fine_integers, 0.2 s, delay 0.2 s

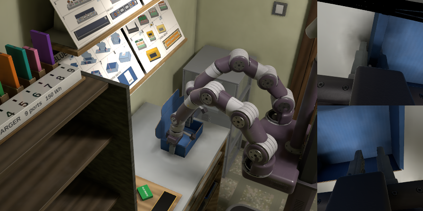R 485 -41 96, 4 -1 -100, -2 -100 1, 25. L 499 120 20, 11 3 -99, -2 -100 -3, 14. Base. Camera -89 1360 1347, 38 -70 -60, -88 -47 -1
48489,-4121,9593,31272,-347,647,2531,49917,12013,2025,-31082,302,-1660,1380,0,0,0

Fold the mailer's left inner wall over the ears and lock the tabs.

48701,-4099,9494,31269,-347,627,2531,49759,12116,1818,-30837,308,-1379,2480,2,0,1
